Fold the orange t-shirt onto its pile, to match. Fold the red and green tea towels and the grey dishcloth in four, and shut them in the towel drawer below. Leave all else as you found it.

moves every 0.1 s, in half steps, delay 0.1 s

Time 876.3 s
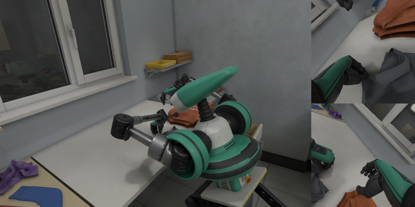C520 R509621571486599503404486523039t515520624i521574626m504575625r488575622l473577609e610622551 L491663536497600509536509407000t515455625i522445627m504448627r487452622l472451610e451597442

Lt501487496i499512496m500506497
Lt503475490i498517493m501508496
Lt504467484i497520491m501510494
hold
hold
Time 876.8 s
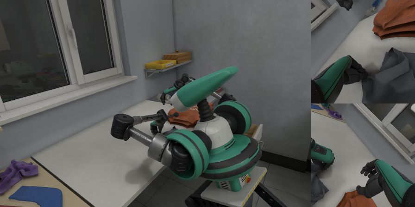C520 R509621570486599503404486523039t515520624i521574626m504575625r488575622l473577609e609622551 L491663536497600509536509407000t514451624i522448626m503454625r487453622l472451609e451597442

hold
L502502499t505473486
L502496499
L500488500
L500480500
L499472498
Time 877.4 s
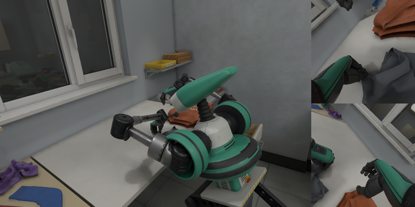C520 R509621571486599503404486523039t515520624i521574626m504575625r488575622l473577609e609622552 L491662536497600508536509407000t514449623i523448626m503454624r487453622l472451609e451596441

L501470497500498500500
L499470498
L499470496501496502500t501505501i498503499m501497501r500498500
L498472494t501508501i498502499m501496501r500496500l500496500
L500476494500496500500m501496501
